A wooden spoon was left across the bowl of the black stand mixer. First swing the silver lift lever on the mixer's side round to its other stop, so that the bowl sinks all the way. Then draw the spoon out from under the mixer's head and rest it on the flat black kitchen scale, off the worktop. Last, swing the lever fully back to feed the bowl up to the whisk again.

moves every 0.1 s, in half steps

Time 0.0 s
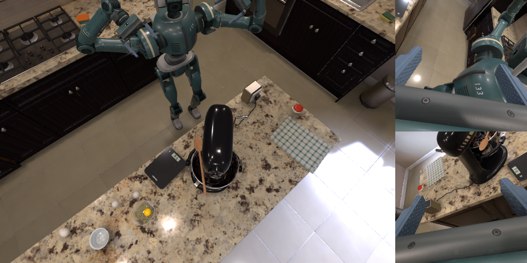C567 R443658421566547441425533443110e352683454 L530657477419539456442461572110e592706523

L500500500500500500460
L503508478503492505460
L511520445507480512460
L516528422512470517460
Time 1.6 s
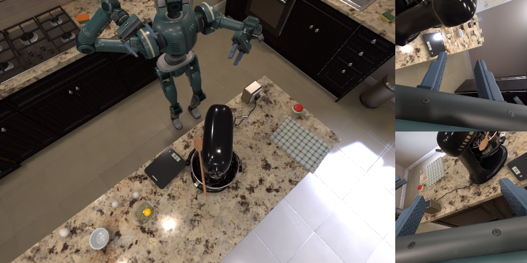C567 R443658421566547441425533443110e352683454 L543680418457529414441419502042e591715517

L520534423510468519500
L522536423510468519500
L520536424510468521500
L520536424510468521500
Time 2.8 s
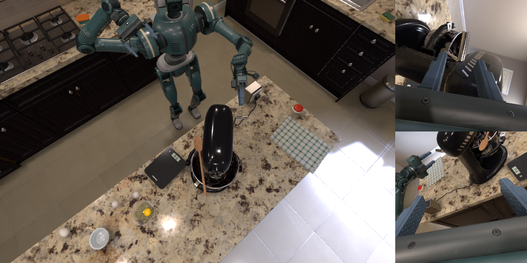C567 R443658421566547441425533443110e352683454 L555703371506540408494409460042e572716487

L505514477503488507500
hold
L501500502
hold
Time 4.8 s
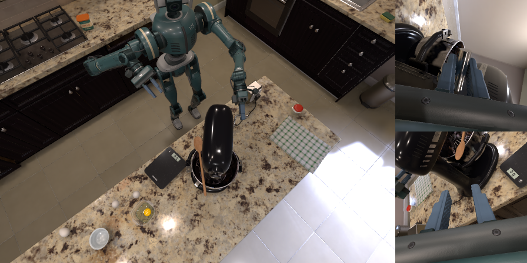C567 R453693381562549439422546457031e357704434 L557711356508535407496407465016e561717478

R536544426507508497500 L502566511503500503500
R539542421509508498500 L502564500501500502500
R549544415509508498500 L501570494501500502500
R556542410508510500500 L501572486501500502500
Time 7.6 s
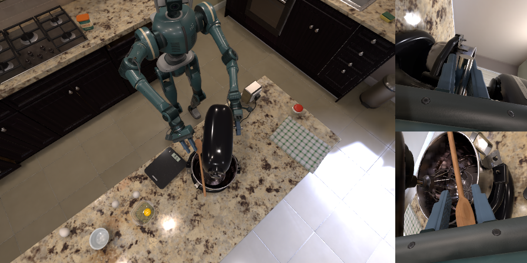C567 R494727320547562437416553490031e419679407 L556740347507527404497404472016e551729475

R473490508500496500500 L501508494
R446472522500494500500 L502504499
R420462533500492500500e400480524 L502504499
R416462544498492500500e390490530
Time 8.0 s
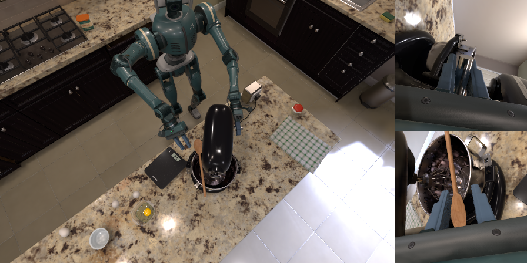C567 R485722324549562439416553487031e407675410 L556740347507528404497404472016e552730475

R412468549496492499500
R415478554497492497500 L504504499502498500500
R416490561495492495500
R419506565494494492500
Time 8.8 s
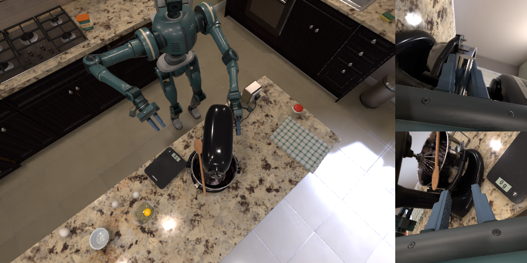C567 R453724350560549436424559474031e361700431 L556740347507528404497404471016e552730475

R489582547488504483500e468666548 Le504494501
R499590533487506485500
R522582511487506485500
R536574488491508488500e530584497
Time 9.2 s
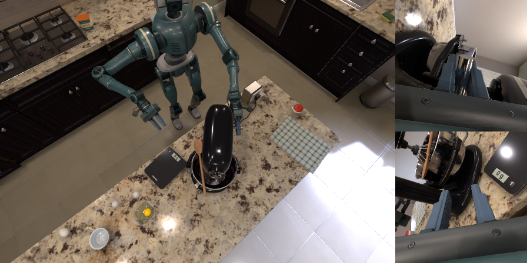C567 R452739357562537431429564471031e357728438 L556740347508528404497404471016e553729475

R548550468494506492500e547576476
R552526455497504497500e557556460
R550508444500504502500e560538452
R552494434503504507500
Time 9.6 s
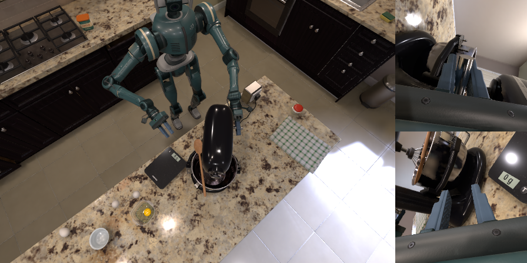C567 R463748348561531427431567471031e369741431 L556740347508528404497404471016e553729475

R556478427506504510500
R559464423507502512500
R557454423511502515500
R556448429512504517500
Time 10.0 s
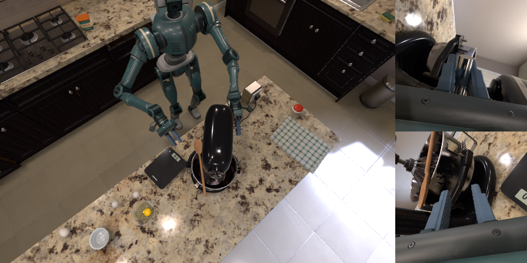C567 R476742333557539428426563476031e388743417 L556740347508528404497404471016e553729475

R557446433514504520500
R561448440517504523500
R568454448519506525500
R568474454515506522500
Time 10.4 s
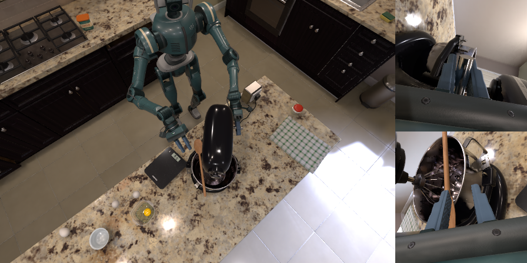C567 R489731321548555432417553484031e413732405 L556740347508528404497404471016e553729475

R563502457511506515500
R540516468506504510500
R516512485
R497506493502502500500
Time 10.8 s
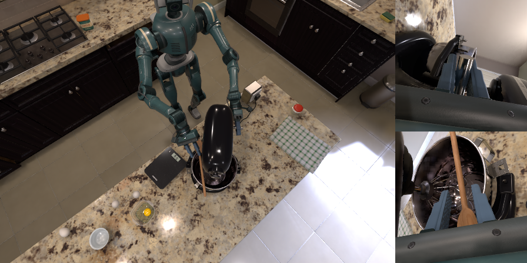C567 R499731315541562433412546489031e429724403 L556740347508528404497404471016e552729475

L502504499501500502500
hold
hold
R500502500
hold
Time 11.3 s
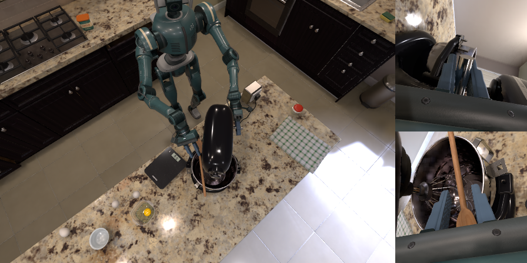C567 R498731315541562434412547490031e429724403 L556740347508528404497404471016e552729475

R506508493
R519526480
R530540468502498500500
R531540466
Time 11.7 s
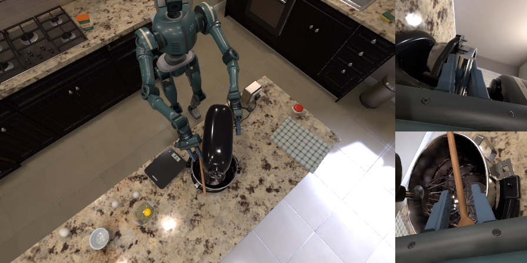C567 R502736310542563435412547489031e434723404 L556740347508528404497404471016e553729475

R524530469500500500493
R516522475
R510516482
hold
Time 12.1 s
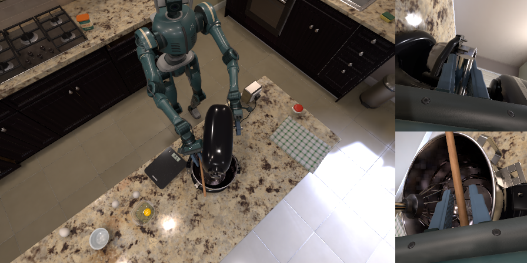C567 R505741306542563434412547489024e443718405 L556740347508529404497404471016e552729475

R503504497
R500502498500500500476
hold
hold
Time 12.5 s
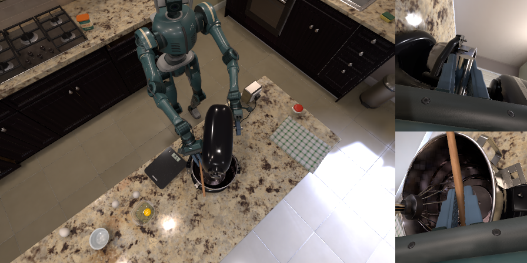C567 R505741306542563434412547489011e444718405 L556740347508529404497404471016e552729475

hold
hold
R500496502
R496488507
R490480518
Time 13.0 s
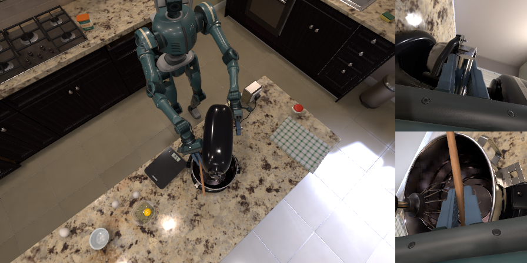C567 R505739307542563434412547489010e442718405 L556740347508529405497404471016e552729475

R483474527
R477470536
R476468540
R483476531
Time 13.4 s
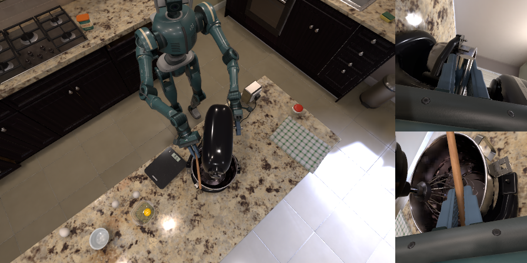C567 R500732315542563434412547489010e431724403 L556740347508529405497404471016e552729475

R493490513
hold
hold
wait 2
R502500500
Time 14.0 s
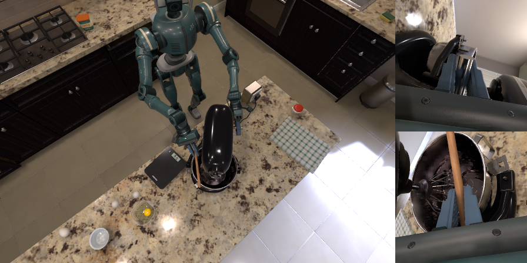C567 R499732315542563434412547490010e429724403 L556741347508529405497404471016e552729475

R501498502
hold
R500498500
hold
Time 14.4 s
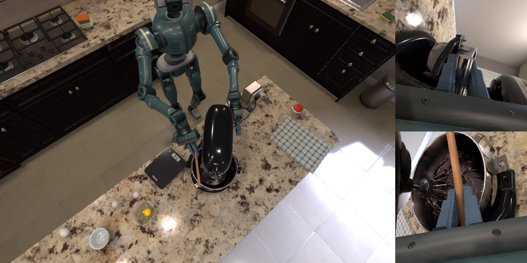C567 R499731316542563434412547490010e429724403 L556741347508529405497404471016e552729475

hold
R461504493498498501500
R417512487497496503500
R392528481497496505500
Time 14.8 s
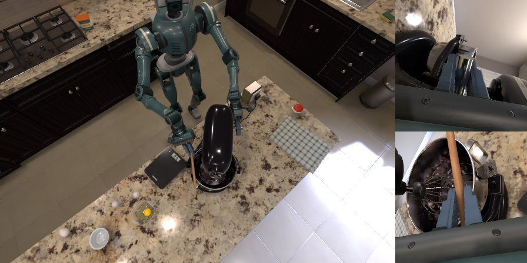C567 R491732315542562434412546488010e422726403 L556741347508529405497404471016e552729475

R398542480495496505500
R406558480494494507500
R413570478494494507500
R421582479494496507500
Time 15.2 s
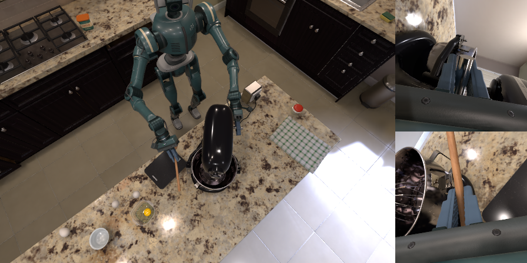C567 R471743310542562433411541483010e407732406 L556741347508529405497404471016e553729475

R426588483495496505500
R431594486493496504500
R437594487493496504500
R451592491492496506500
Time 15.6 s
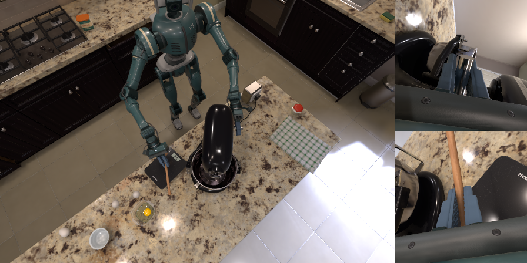C567 R456762307541560431410537478010e398738411 L556741347508529405497404471016e553729475

R463584493493498504500
R478572497495498503500
R490556498
R498542500
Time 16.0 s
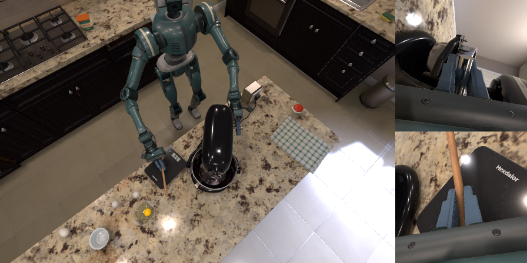C567 R451777306541558430409534475010e397743413 L556741347508529405497404471016e553729475

R502532500500500500511
R502518500
hold
hold
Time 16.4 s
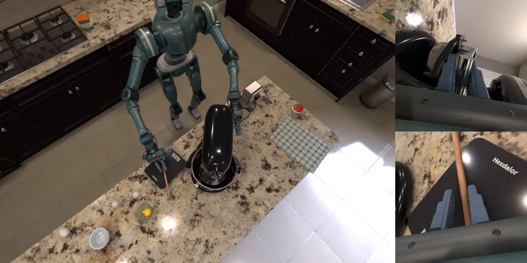C567 R451782307541558430409534475021e398744414 L556741347508529405497404471016e552729475

hold
hold
R496490507
R490476516500500500529
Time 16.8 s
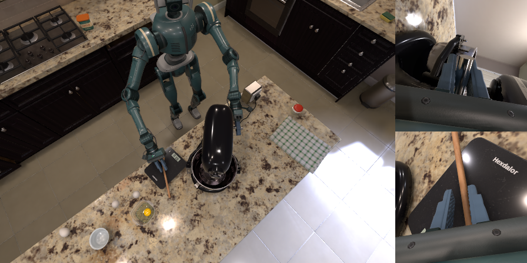C567 R451781307541558430409534475021e397744414 L556741347508529405497404471016e552729475

R481458530
R476446542
R471434553
R468428556502500500500
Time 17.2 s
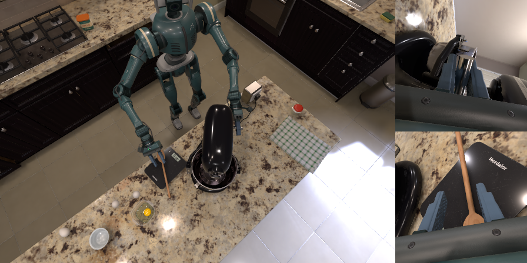C567 R446772314541558429409534475044e384740418 L556741347508529405497404471016e552729475

R469428554
R475440547
R485466529
R496488509
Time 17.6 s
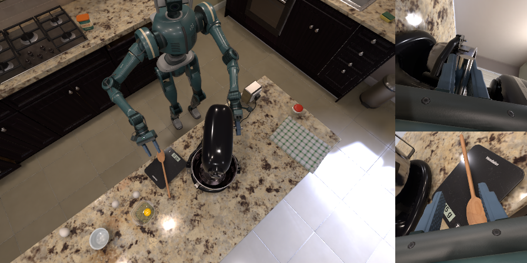C567 R440758325541558430409534475050e372731423 L556741347508529405497404471016e552729475

hold
hold
hold
hold
L504496511
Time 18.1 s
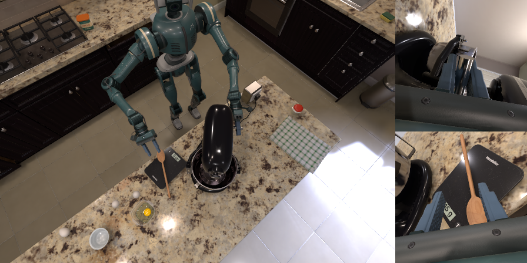C567 R440758325541558430409534475050e372731423 L556741347508529405497404471016e552729475

L504486526502500500500
L505474540504500501500
L506462546504500501500
L505454542
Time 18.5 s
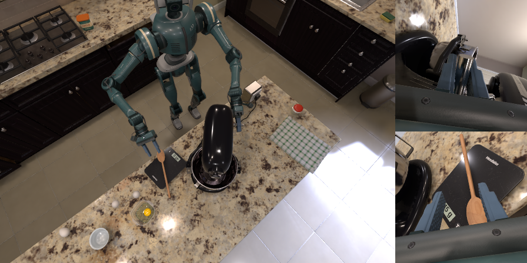C567 R440758325541558430409534475050e372731423 L557738352508531405497405468016e559730479

L504450536503498503500
L501442529
L501434523501500502500
L501430515502500500500
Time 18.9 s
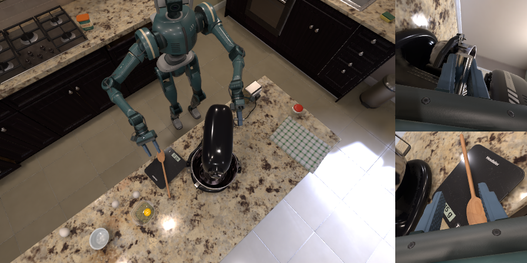C567 R440758325541558430409534475050e372731423 L557729358508536407497407464016e563728482

L499428504502500500500
L497430493
L498432483500498502500
L496440474500498502500
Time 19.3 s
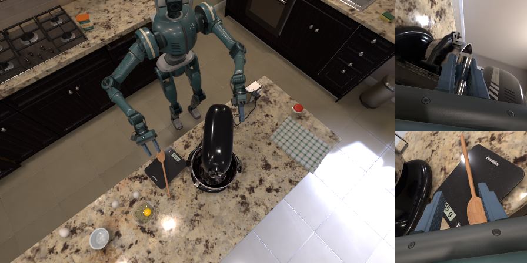C567 R440757325541558430409534475050e372731423 L557720358508538408497408461016e562721479

L495448470502500500500
L495458468
L495464470500498502500
L496472472
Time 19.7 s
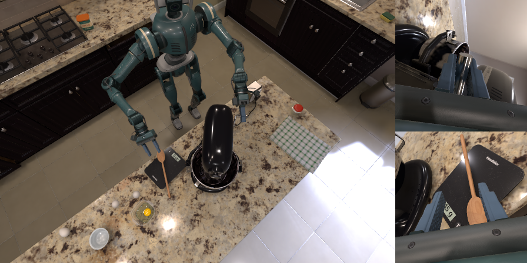C567 R440757325541558430409534475050e372731423 L557712353507541409496409458016e556713474

L497478477
hold
L497490493498498501500
R500500500
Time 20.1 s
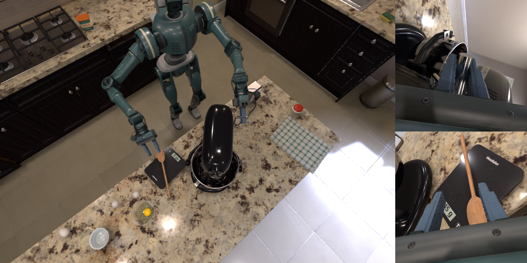C567 R440757325541558430409534475050e372731423 L557710351508541409496409458016e553710472

hold
L497490493498498501512
hold
hold
hold
